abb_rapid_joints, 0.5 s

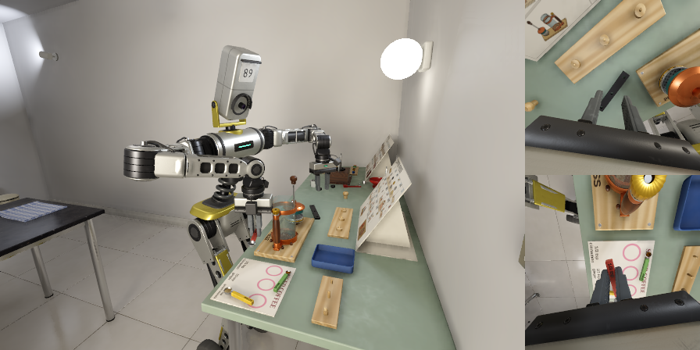R joints 105 63 -111 128 -89 80 -53, 340 -231 934, -1 1 -100, 89 46 0, 11. L joints 87 69 -89 128 -92 90 -155, 341 259 942, 0 0 -100, -55 -83 0, 35. Torso joints 406. Base. Camera 818 -798 1314, -59 76 -26, 80 60 -5
T_ROB_R: MoveAbsJ [105.3,62.9,-111.3,128.1,-88.6,79.5,-53.4], vmax, fine, tool0;
T_ROB_R: g_MoveTo 11.3;
T_ROB_L: MoveAbsJ [87.1,69.3,-88.7,127.8,-91.8,89.7,-155.0], vmax, fine, tool0;
T_ROB_L: g_MoveTo 34.9;
Set_torso [406.2];
Set_base [0.0,0.0,0.0];

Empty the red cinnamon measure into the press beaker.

T_ROB_R: MoveAbsJ [92.2,66.2,-117.9,122.4,-103.6,67.7,-70.8], vmax, fine, tool0;
T_ROB_R: g_MoveTo 8.3;
T_ROB_L: MoveAbsJ [87.1,69.2,-88.8,127.8,-91.8,89.7,-155.0], vmax, fine, tool0;
Set_base [0.0,0.1,0.0];
